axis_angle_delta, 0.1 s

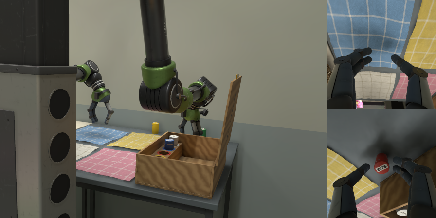R 572 -212 856, 0 1 -100, -58 -82 0, 52, tips 0 -35 146, 12 34 147, -12 33 147. L 574 219 888, 0 0 -100, -1 -100 0, 44, tips 0 31 146, 12 -30 147, -12 -30 147. Base. Camera -590 -529 1200, 92 35 -18, 36 -93 5

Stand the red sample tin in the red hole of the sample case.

right position: 0.0 0.0 0.0; gripper: 5.0; thumb: 0.0 0.2 0.0; index: 0.0 -0.2 0.0; middle: 0.0 -0.2 0.0
left position: 0.0 0.0 0.0; gripper: 4.4; index: 0.0 -0.1 0.0; middle: 0.0 -0.1 0.0
base: 0.0 0.0 0.0
